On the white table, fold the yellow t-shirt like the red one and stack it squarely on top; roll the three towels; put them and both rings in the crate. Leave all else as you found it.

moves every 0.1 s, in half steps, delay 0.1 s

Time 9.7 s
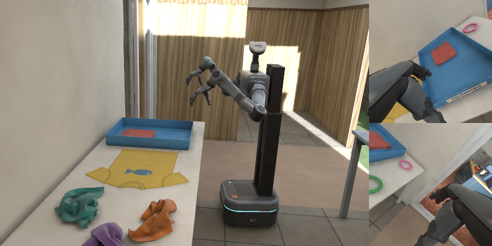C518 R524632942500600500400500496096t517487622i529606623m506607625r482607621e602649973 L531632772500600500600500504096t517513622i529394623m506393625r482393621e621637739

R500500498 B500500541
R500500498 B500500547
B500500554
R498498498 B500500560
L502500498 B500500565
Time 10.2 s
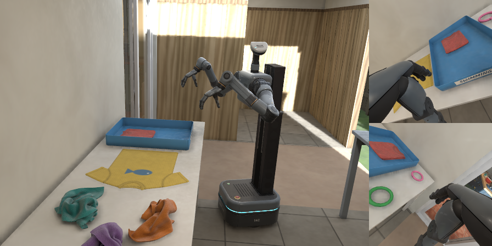C518 R513632921500600500402500480096t517487622i529606623m506607625r482607621e585649964 L547632754500600500598500520096t517513622i529394623m506393625r482393621e641637736

R500500498 B500500569
B500500574
B500500578
B500500581
B500500583
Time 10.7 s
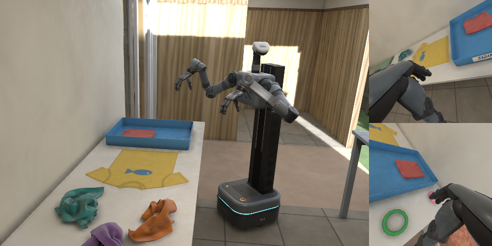C518 R502632883500600500411500455096t517487622i529606623m506607625r482607621e560649944 L579632732500600500589500545096t517513622i529394623m506393625r482393621e674637739

B500500585
B500500586
B500500585
B500500584
B500500583
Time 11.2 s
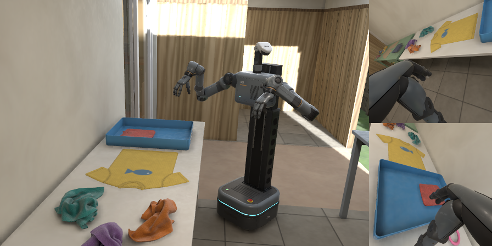C518 R503632837500600500429500430096t517487622i529606623m506607625r482607621e539649913 L623632717500600500571500570096t517513622i529394623m506393625r482393621e711637753

B500500581
B500500578
B500500574
B500500570
B500500565
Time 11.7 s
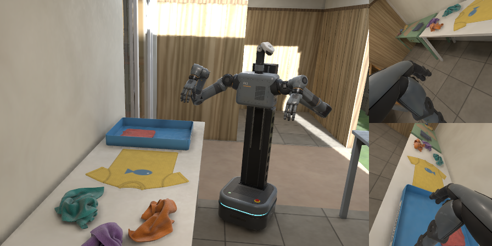C518 R516632796500600500453500412096t517487622i529606623m506607625r482607621e529649879 L666632716500600500547500588096t517513622i529394623m506393625r482393621e740637776

B500500560
B500500554
B500500547
L498500501 B500500540
R499500503 B500500533
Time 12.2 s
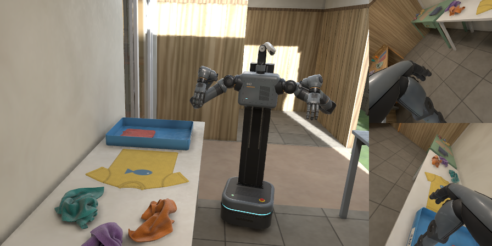C518 R534632769500600500473500404096t517487622i529606623m506607625r482607621e528649853 L697632723500600500527500596096t517513622i529394623m506393625r482393621e756637798

B500500526
L498498499 B500500519
R498500501 B500500511
R496500501 L498500499
B503500500
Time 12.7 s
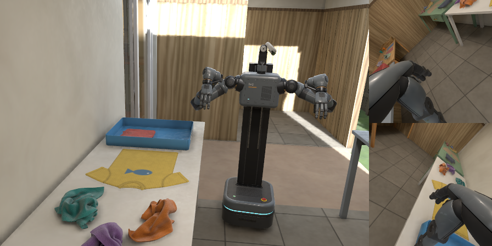C518 R542632759500600500482500402096t517487622i529606623m506607625r482607621e529649842 L709632728500600500519500598096t517513622i529394623m506393625r482393621e761637808

B509500499
B515500499
B520500500
R501502496 B525500500
B531500500
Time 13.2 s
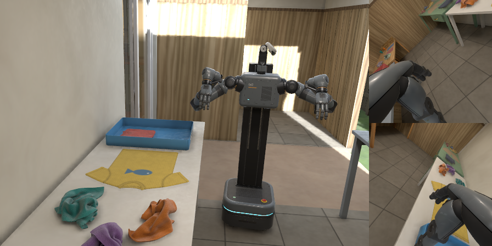C518 R541632754500600500481500402096t517487622i529606623m506607625r482607621e528649837 L708632723500600500519500598096t517513622i529394623m506393625r482393621e760637802

L500500500 B536500500
B540500500
B544500500
B549500500
B554500501
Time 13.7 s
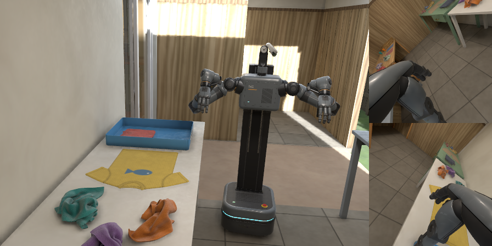C518 R537632735500600500481500402096t517487622i529606623m506607625r482607621e525649817 L704632703500600500519500598096t517513622i529394623m506393625r482393621e757637783

B558500501
B561500501
B563500500
B566500500
B569500500
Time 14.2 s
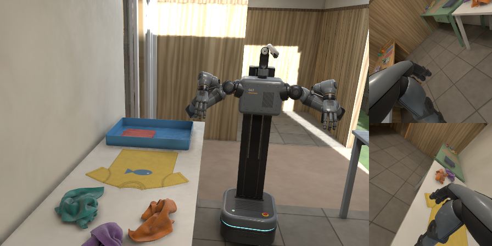C518 R532632707500600500482500402096t517487622i529606623m506607625r482607621e519649786 L699632676500600500518500598096t517513622i529394623m506393625r482393621e751637752

B571500500
B573500501
B574500501
B574500501
B574500500
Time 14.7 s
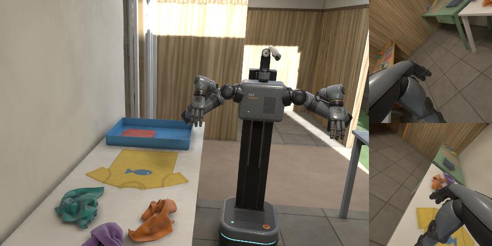C518 R525632665500600500482500402096t517487622i529606623m506607625r482607621e512649748 L692632634500600500518500598096t517513622i529394623m506393625r482393621e744637714

B575500500
B575500500
B574500500
B572500501
B570500501
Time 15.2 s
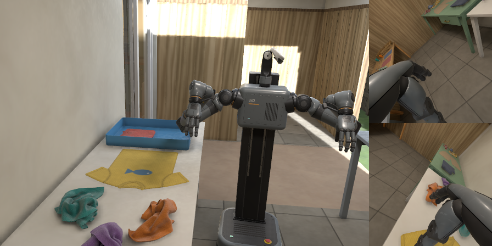C518 R517632625500600500482500402096t517487622i529606623m506607625r482607621e505649708 L685632595500600500518500598096t517513622i529394623m506393625r482393621e737637675

B569500501
B567500500
B564500500
B560500500
B557500500
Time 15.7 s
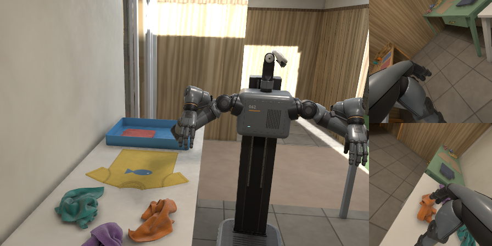C518 R511632589500600500482500402096t517487622i529606623m506607625r482607621e498649672 L678632559500600500518500598096t517513622i529394623m506393625r482393621e730637639

B553500500
B549500500
B544500501
B540500501
B535500500
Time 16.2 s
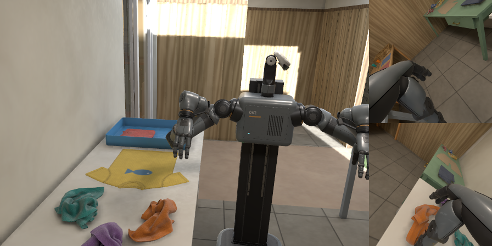C518 R506632564500600500482500402096t517487622i529606623m506607625r482607621e493649645 L674632533500600500518500598096t517513622i529394623m506393625r482393621e725637612

B530500500
B525500500
B519500500
B514500500
B508500500
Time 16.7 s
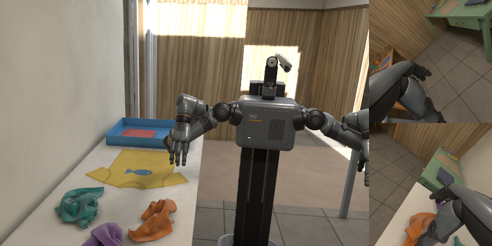C518 R503632546500600500482500402096t517487622i529606623m506607625r482607621e490649630 L671632516500600500518500598096t517513622i529394623m506393625r482393621e723637597

hold
B500500496
B500500489
B500500480
B500500472
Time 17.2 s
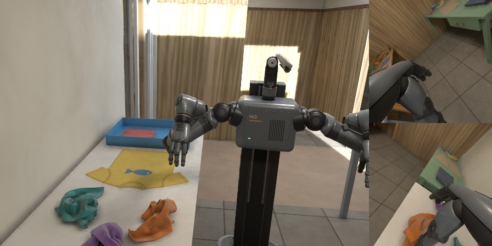C518 R502632546500600500481500402096t517487622i529606623m506607625r482607621e490649629 L669632514500600500519500598096t517513622i529394623m506393625r482393621e722637594

R496502501 L496500499 B500500466
B500500460
B500500453
B500500447
B500500442
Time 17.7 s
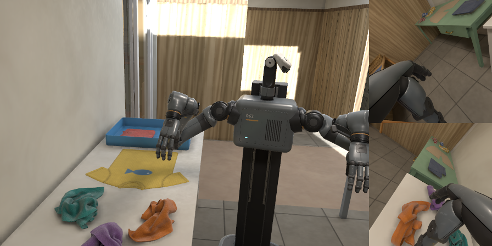C518 R489632561500600500468500405096t517487622i529606623m506607625r482607621e488650645 L651632507500600500532500595096t517513622i529394623m506393625r482393621e713637579

R498500501 L497500499 B500500437
B500500432
B500500427
R499500503 B500500423
B500500420
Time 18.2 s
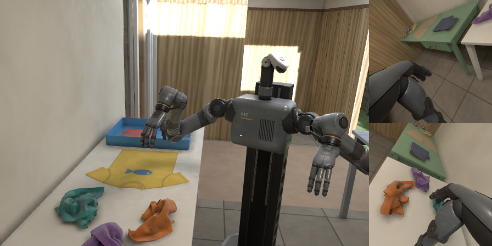C518 R472632592500600500447500415096t517487622i529606623m506607625r482607621e491650673 L615632501500600500553500585096t517513622i529394623m506393625r482393621e694637556

B500500418
B500500416
B500500414
B500500413
L499498502 B500500414
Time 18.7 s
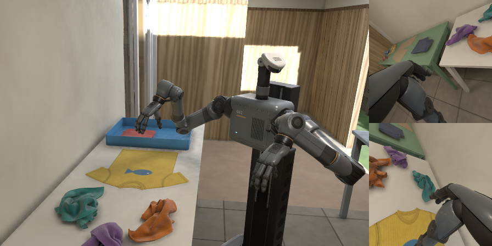C518 R461632636500600500424500435096t517487622i529606623m506607625r482607621e505650708 L571632505500600500576500564096t517513622i529394623m506393625r482393621e662637534

B500500414
B500500416
B500500418
B500500421
B500500425
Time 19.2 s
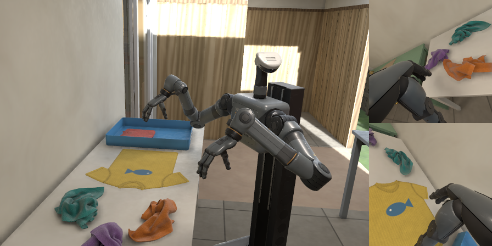C518 R465632682500600500407500462096t517487622i529606623m506607625r482607621e528650737 L528632524500600500593500538096t517513622i529394623m506393625r482393621e624637523

B500500429
L502500498 B500500433
B500500438
R500498498 B500500444
B500500450
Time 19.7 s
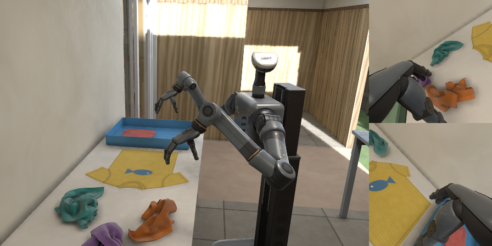C518 R479632718500600500401500488096t517487622i529606623m506607625r482607621e554650754 L499632549500600500599500512096t517513622i529394623m506393625r482393621e591637523

B500500456
B500500462
B500500469
R500500498 L502500498 B500500477
B500500484
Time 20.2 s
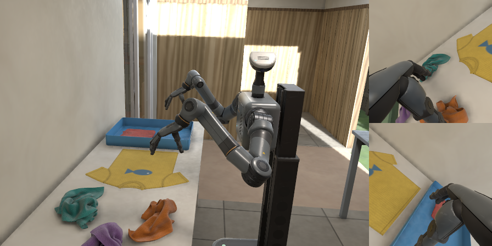C518 R491632737500600500400500504096t517487622i529606623m506607625r482607621e571649762 L485632567500600500600500496096t517513622i529394623m506393625r482393621e571637527

R498500496 B500500491
hold
R500500500
hold
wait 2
E488501
